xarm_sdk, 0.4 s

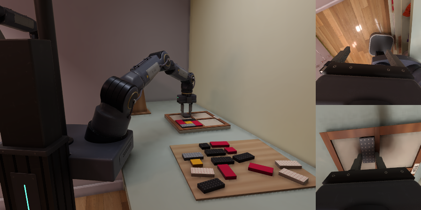R 624 -446 40, 0 0 -100, 37 -93 0, 38. L 341 287 314, 0 0 -100, 0 -100 0, 110. Base. Camera -722 -454 436, 96 13 -25, 14 -99 -1
right.set_servo_cartesian([623.7, -445.7, 40.5, -179.9, 0.0, 21.7])
right.set_gripper_position(296)
left.set_servo_cartesian([340.8, 286.6, 313.6, 180.0, 0.1, 0.0])
left.set_gripper_position(850)
base.move(0.0, 0.0, 0.0)

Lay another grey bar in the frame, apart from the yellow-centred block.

right.set_servo_cartesian([624.6, -445.9, 39.6, -179.9, 0.0, 21.7])
right.set_gripper_position(412)
left.set_servo_cartesian([341.0, 286.5, 313.5, 180.0, 0.1, 0.0])
